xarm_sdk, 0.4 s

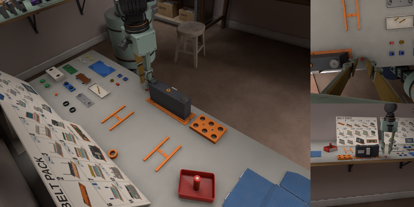R 496 -329 54, 0 0 -100, -98 22 0, 36. Base. Camera 1051 -761 606, -54 46 -71, 71 70 -9
arm.set_servo_cartesian([495.6, -329.3, 54.0, -179.9, 0.0, -102.5])
arm.set_gripper_position(174)
base.move(0.0, 0.0, 0.0)

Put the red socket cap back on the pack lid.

arm.set_servo_cartesian([495.7, -329.8, 26.6, -179.9, 0.0, -102.5])
base.move(0.2, 0.0, 0.0)
